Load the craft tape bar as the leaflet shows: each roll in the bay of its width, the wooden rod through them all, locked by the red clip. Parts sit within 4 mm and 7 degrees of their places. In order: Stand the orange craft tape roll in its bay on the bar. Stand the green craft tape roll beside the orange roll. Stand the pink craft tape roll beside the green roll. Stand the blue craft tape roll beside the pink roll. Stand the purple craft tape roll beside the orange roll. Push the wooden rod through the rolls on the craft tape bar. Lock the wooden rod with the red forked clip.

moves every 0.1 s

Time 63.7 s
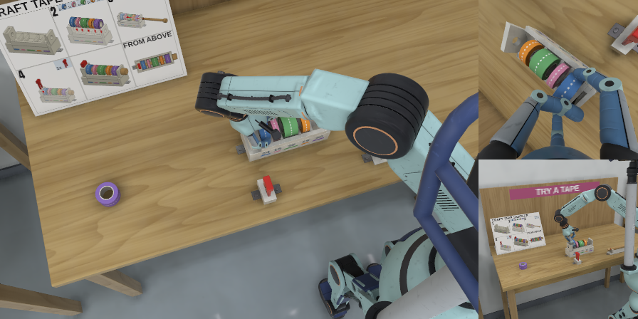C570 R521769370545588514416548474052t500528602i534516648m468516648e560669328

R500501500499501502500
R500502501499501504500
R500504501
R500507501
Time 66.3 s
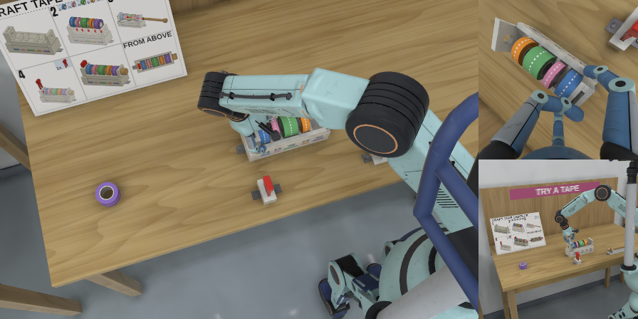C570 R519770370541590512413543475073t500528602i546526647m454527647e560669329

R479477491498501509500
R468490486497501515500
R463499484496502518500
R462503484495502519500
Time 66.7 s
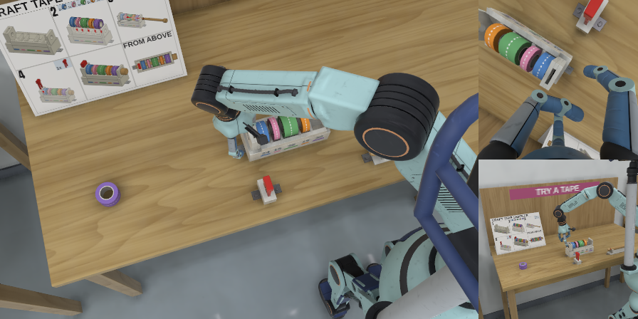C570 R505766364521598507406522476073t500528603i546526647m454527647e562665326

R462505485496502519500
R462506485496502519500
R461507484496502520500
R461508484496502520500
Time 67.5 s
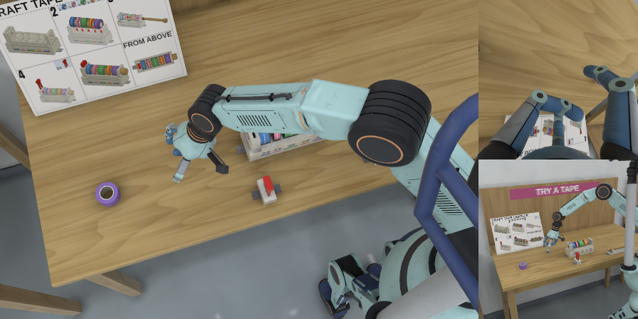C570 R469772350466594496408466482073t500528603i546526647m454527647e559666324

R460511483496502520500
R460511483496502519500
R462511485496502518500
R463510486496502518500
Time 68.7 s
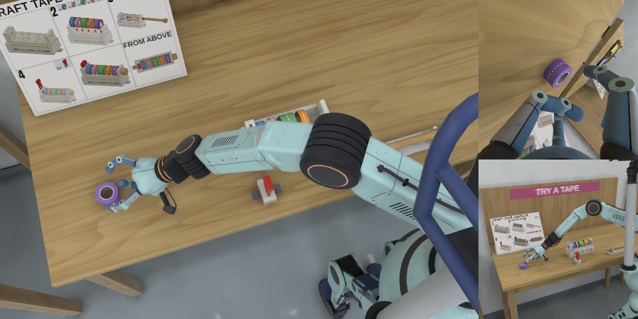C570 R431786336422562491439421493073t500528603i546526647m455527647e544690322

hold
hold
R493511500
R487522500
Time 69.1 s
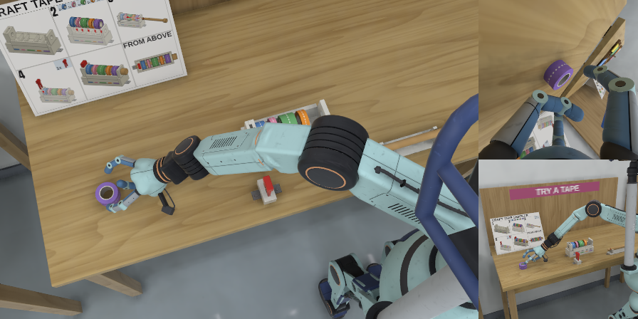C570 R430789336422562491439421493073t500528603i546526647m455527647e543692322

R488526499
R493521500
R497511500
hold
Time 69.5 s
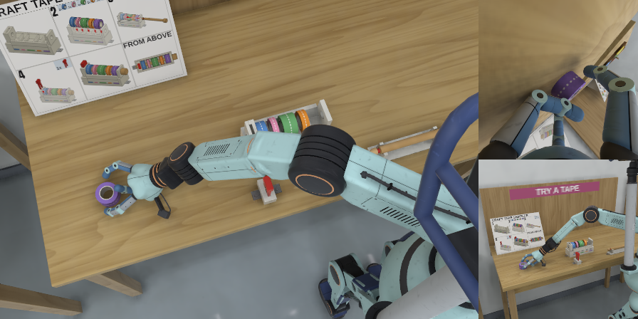C570 R427796335422562491439421493073t500528603i546526647m455527647e540701322

hold
Ri492495500m508495500
Ri484491500m515491500
Ri484491500m515491500
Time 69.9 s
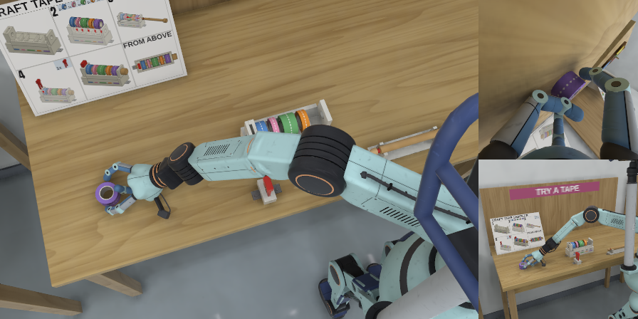C570 R427796335422562491439421493059t500528603i536521647m463521647e540702322

Ri488493500m512493500
Ri492495499m509495500
R500501501i488494497m514493498
hold
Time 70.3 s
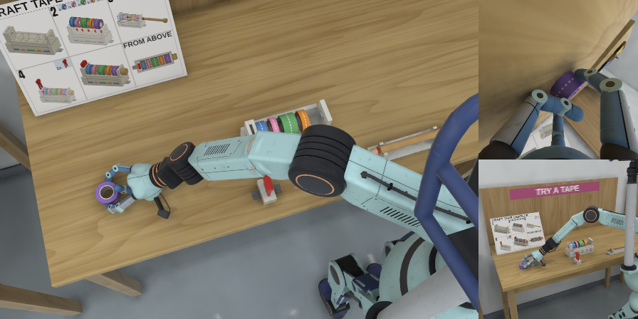C570 R427796336422561491439421493053t500528603i534518648m468518648e540701322

Ri487495497m512494498
Rm511495498
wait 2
R505488500497502499500
R512475499494505498500
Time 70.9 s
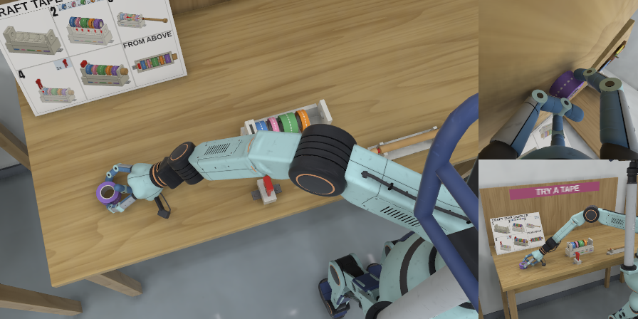C570 R427794336422562491439421495052t500528603i533516648m467516648e541699322

R518471499490507498500
R523476499487510497500
R526480499485511496500
R527481498485511496500
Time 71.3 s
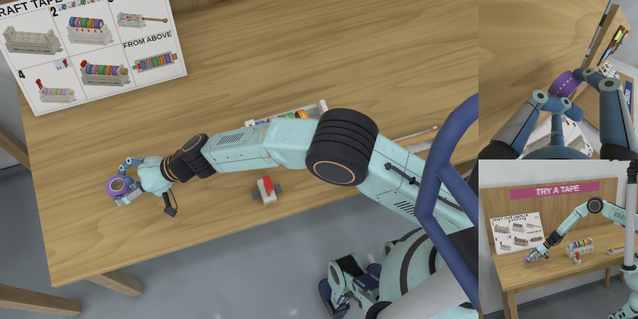C570 R437783335423563490437425518051t500528603i533515648m467514648e546685322

R527482499485511496500
R528482499485511496500
R528482499485511495500
R527482500485512495500
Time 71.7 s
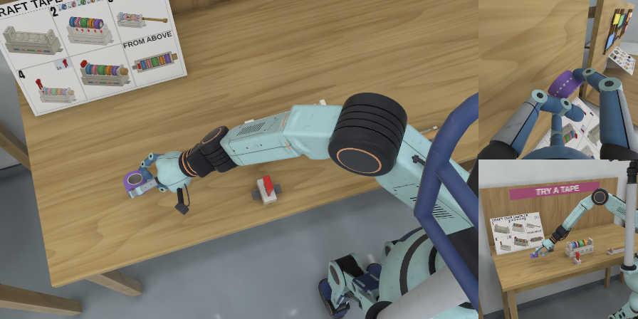C570 R448775335425565489438435544051t500528603i533515648m467514648e554672322

R528483500485512496500
R528484500485512496500
R528485501486512496500
R528486502486511495500
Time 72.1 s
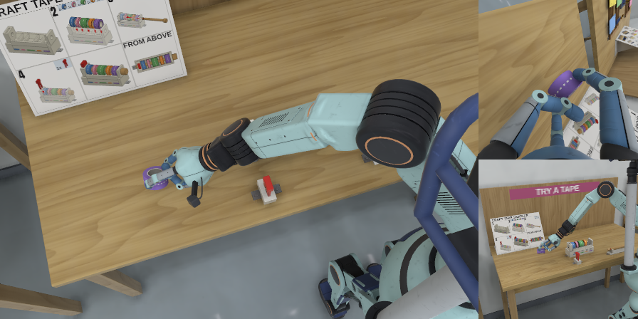C570 R461768335426566489445451568051t500528603i533515648m467514648e562662322

R528487503486511495500
R528488504486512496500
R529489505486512496500
R529490505486512495500
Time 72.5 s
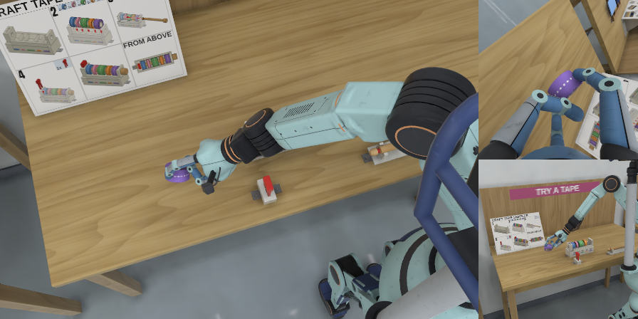C570 R473763337428568487457470585051t500528603i533515648m467514648e571654322

R529491506486512495500
R529492506486512495500
R529493507487512495500
R528494508487513496500
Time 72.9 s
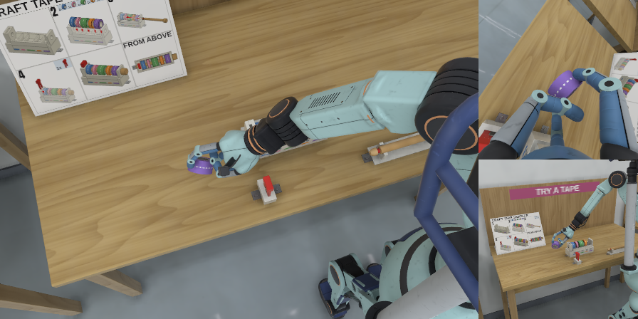C570 R486759339430570486473492596051t500528603i533515648m467514648e580648322

R528494509487513496500
R528495509487512495500
R528496509487512495500
R528497510487513495500
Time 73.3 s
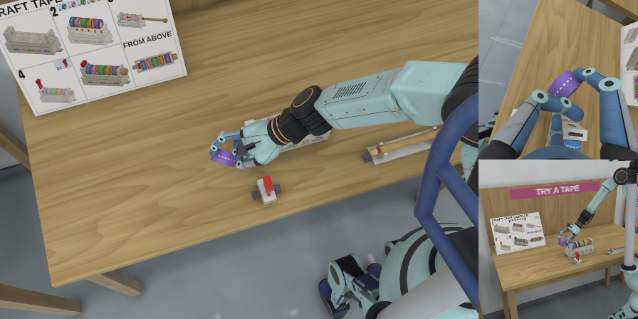C570 R499757343432572485492512599051t500528603i533515648m467514648e588644322

R528498511487513495500
R528499511487513495500
R527498512487513495500
R527498513488513495500
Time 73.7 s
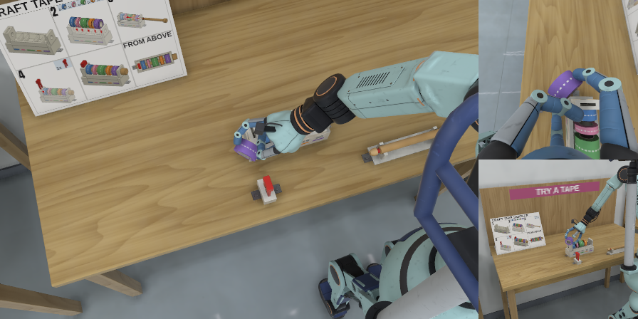C570 R511756348434573484513532594051t500528603i533515648m467514648e594642323

R527498513488513495500
R528499513488513495500
R527499514488513495500
R526499515488514495500
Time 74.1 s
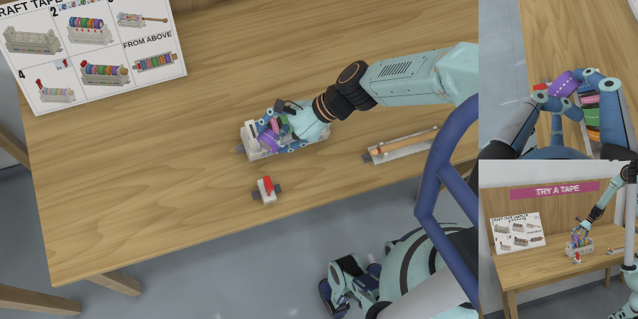C570 R523755354436575484534546582051t500528603i533515648m467514648e600640323

R526499516488514495500
R526499516488513495500
R525499518488513495500
R525499520488514494500
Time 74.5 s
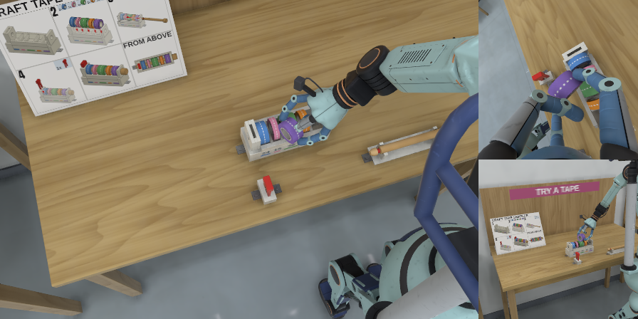C570 R535755361437576483552557563051t500528603i533515648m467514648e604640325

R523500522488514494500
R521500524489514495500
R520500526489514495500
R519501526489514495500
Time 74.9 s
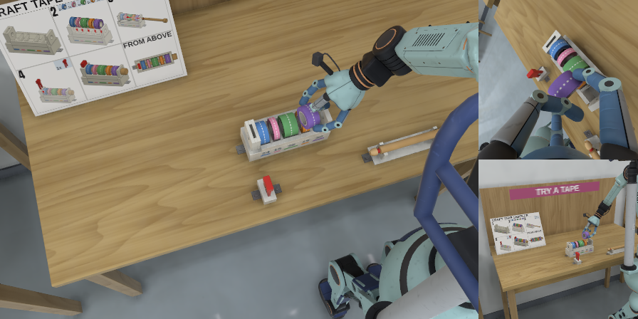C570 R545754371440578482568562540051t500528603i533515648m467514648e607641329

R517507523490512496500
R514511518493509497500
R507508510496505498500
R502503503499502499500
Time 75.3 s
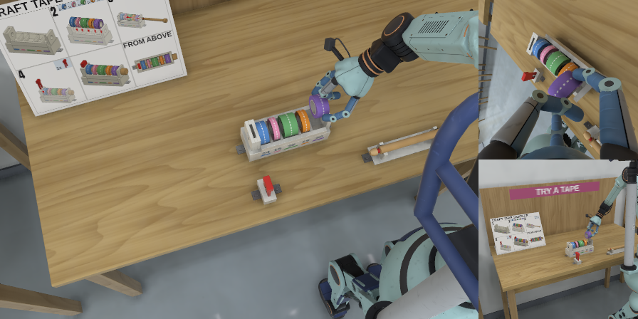C570 R551758379441578481575562522051t500528603i533515648m467514648e608644335

hold
hold
hold
hold
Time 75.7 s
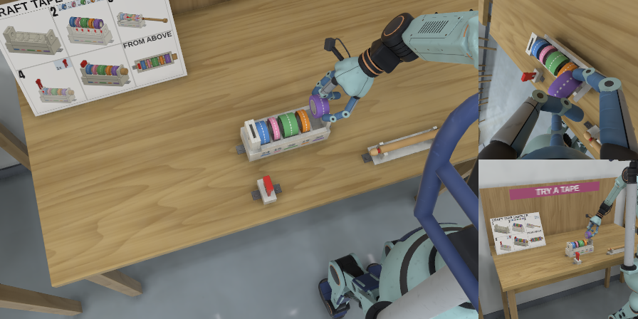C570 R551758379441579482575562522051t500528603i533515648m467514648e608644335

R500506501501500499500
R501512501501499498500
R501516500500499498500
R501517501500499498500
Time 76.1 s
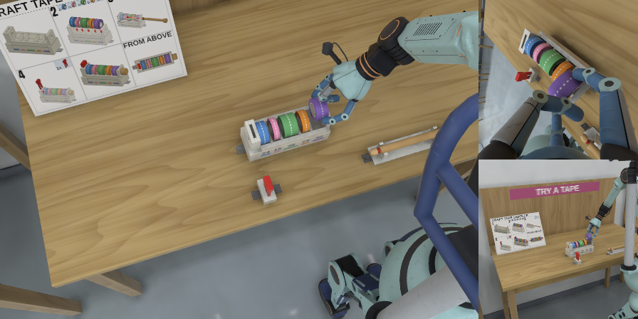C570 R551763379443580482577560523051t500528603i533515648m467514648e607646337

R500518500
R500517500
R501515500
R501514500
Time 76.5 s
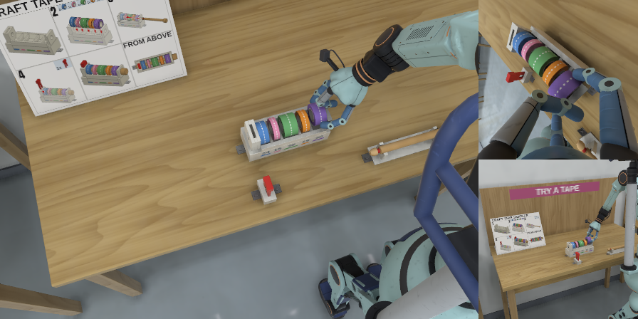C570 R551771380444581482577559524051t500528603i533515648m467514648e605649342

R500512500
R500510500
R500505500
hold
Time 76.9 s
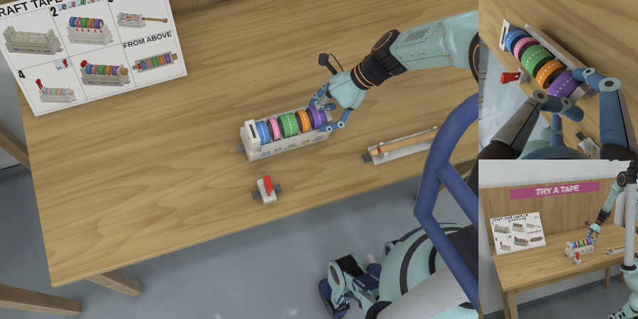C570 R551774380444581482577559524051t500528603i533515648m467514648e604652344

hold
Ri516509500m484510500
Ri518511500m482511500
Ri520511500m480511500
R500501500i511507499m489507499
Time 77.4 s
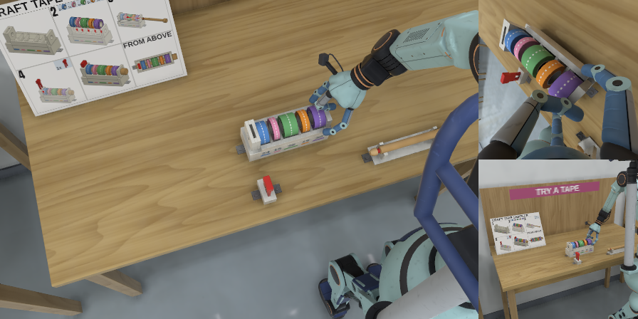C570 R551774379444581482577559524075t500528603i548524648m452524648e604652344

Ri500502499m500502499
Ri495500499m505500499
Ri494499499m506500499
hold
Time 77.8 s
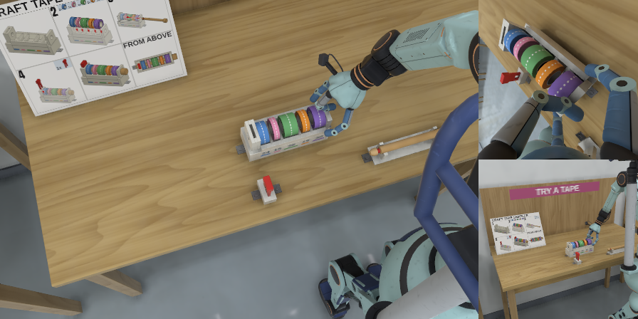C570 R551774379444581482577559524075t500528603i547526647m452526647e604652345

Rt500500499
Rt500500498i499500500
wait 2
R503483500
R508467500500500501500t500500501
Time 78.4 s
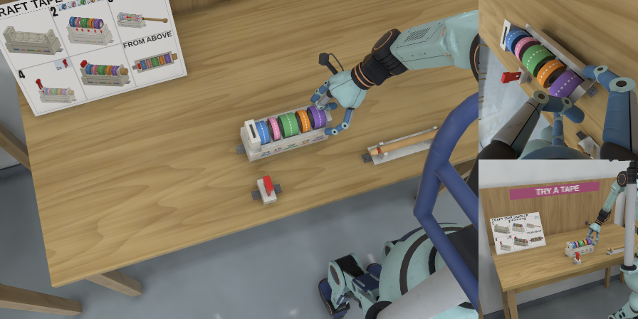C570 R552771380444581482577559524073t500528601i546526646m454526647e605650343

R524470499499500505500
R537483500497500508500t500500502
R528492501497500506500t500500501
R510498501
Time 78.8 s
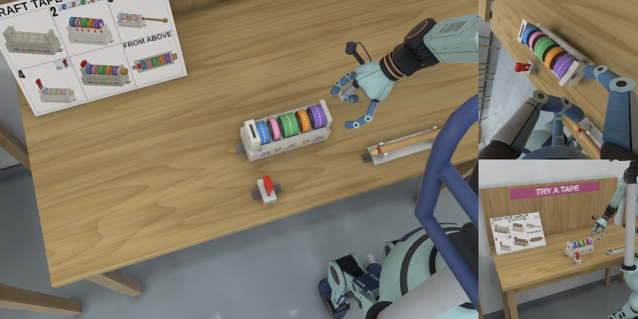C570 R563762379437575480572566522073t500528602i546526646m454526647e613646339

hold
R499501500500500500500
hold
R501500500
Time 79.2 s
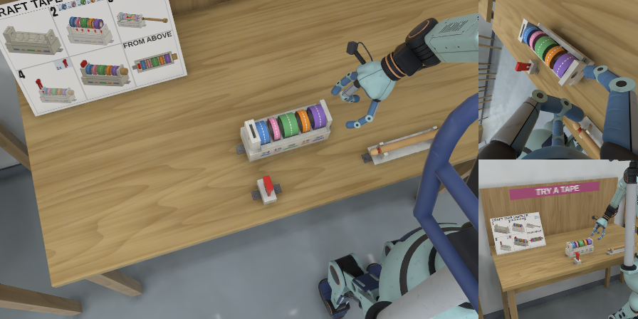C570 R563762379437575480572566522073t500528602i546526646m454526647e613646340

R504500500500500501500t500489516i487493500m514492500
R522500500499500504500t500457539m513492500
R542501500497500508500t500442540
R552501500497500510500t500451526
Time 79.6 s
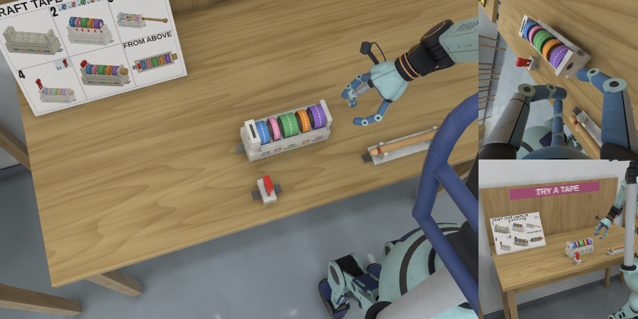C570 R573762379432571479568571521041t500494637i534520647m466519647e618647342

R553501500497500510500t500469509
R552502500496500510500
R552502500496500510500
R552502501497500510500t500497500
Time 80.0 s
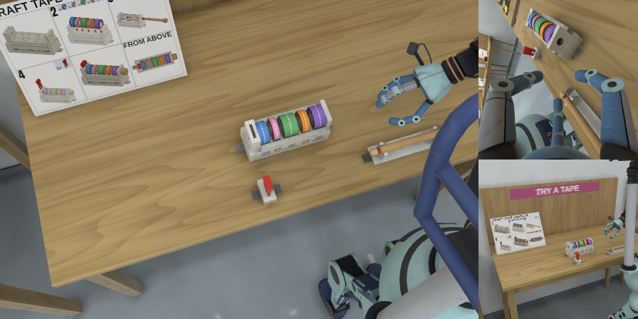C570 R596762379422558476556581517059t500464646i533519647m467519647e632652348

R553502500497500510500
R552504500496500510500
R551506500496499510500
R551509500497499510500
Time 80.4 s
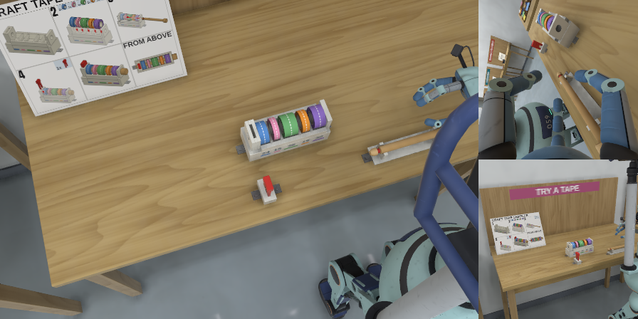C570 R619763378414544474542590513060t500462646i533519647m467519647e649662354

R551511500497500510500
R550516500496500510500
R549521501496500511500
R545525501497500510500
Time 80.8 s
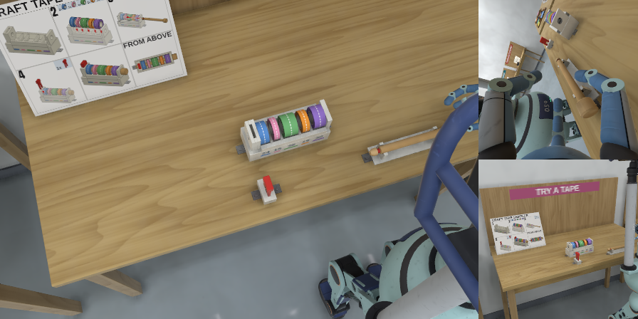C570 R640769378408529473528596508060t500462646i533519647m467519647e666679359

R540529500497500509500
R525530499498500507500
R511529498499500504500
R502518499
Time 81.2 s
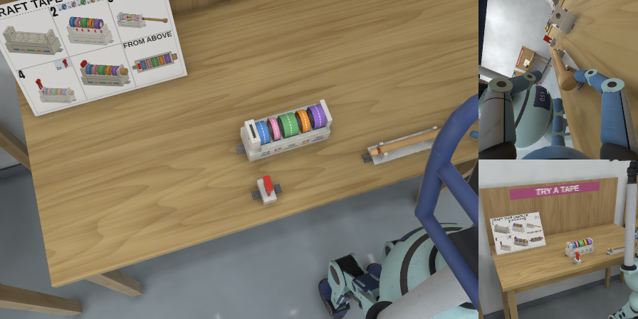C570 R653781377406518472517598505060t500462646i533519647m467519647e677698361

hold
hold
hold
R494509497
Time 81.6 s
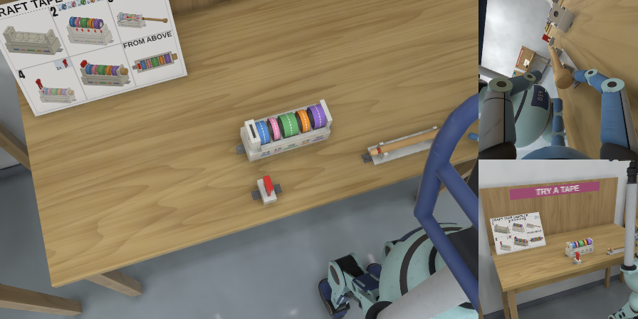C570 R652783377406518472517598505060t500462646i533519647m467519647e677699361

R487516494
R483512493499500501500
R483504494
R489501497
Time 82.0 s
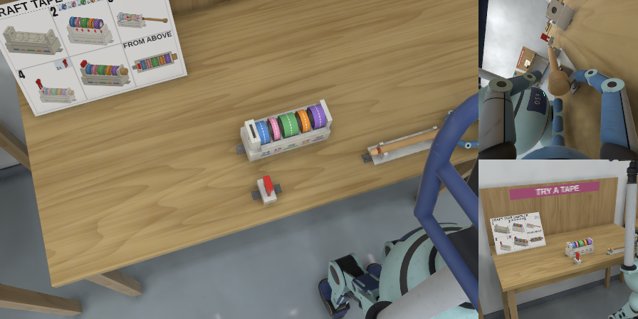C570 R645788375405517472516599504060t500462646i533519647m467519647e675701363

hold
hold
hold
Rt500511500i490494500m511494499
hold
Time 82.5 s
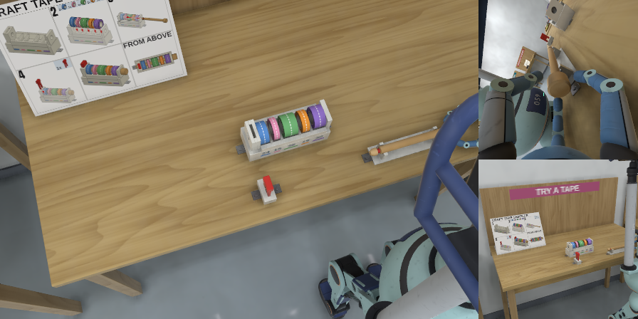C570 R645788375405517472516599505050t500467646i529517647m471516647e675700363

Rt500511501i490494500m511494500
Rt500511500i490494500m510495500
Rt500507497i490494496m510495496
Rt500517492i478487488m521488488
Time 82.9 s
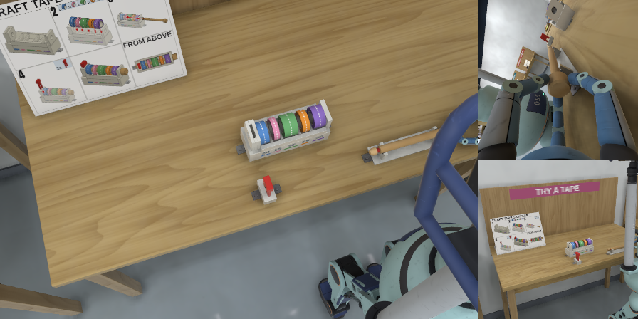C570 R645788375405517472516599505034t500475647i522513647m479512647e675700363

Rt500525485i468481477m531482477
Rt500525486i468482477m531482478
Rt500520490i473485483m526486484
hold
hold
